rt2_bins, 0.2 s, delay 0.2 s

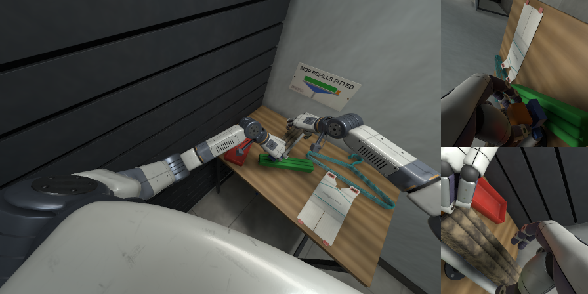R 683 -136 188, 41 -11 -90, 39 92 7, 69, tips 15 5 124, 24 89 125, 6 88 125, -10 41 66, -22 39 60. L 569 -67 132, 54 -23 -81, 40 92 1, 33, tips 19 -25 126, 26 -73 126, 3 -73 124, -10 -40 66, -22 -39 60. Base. Camera 121 26 707, 54 22 -81, 37 -93 0

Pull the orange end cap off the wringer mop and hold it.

0 128 128 128 128 128 128 72 128 128 128 128 128 128 128 128 128 128 128 128 128 128 128 139 129 161 120 116 138 207 128 128 128 128 128 128 128 128 128 128 128 128 128 128 128 128 128 128
